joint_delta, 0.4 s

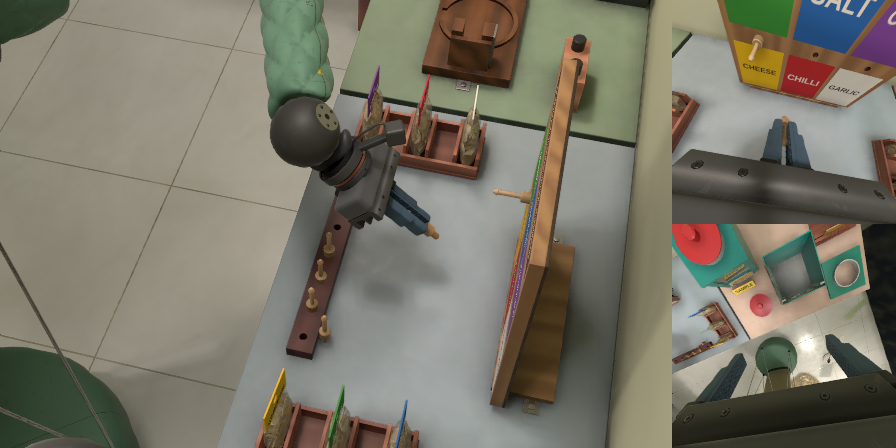R joints 131 50 -108 105 -61 97 -127, 693 -257 1227, 0 0 -100, 0 -100 0, 110. L joints 81 77 -94 135 32 -70 82, 668 390 878, 72 14 -68, 19 -98 0, 7. Torso joints 566. Base. Camera 901 -349 1950, -25 52 -81, 90 43 -1

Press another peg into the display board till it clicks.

L451462502475256507597493 B500500500
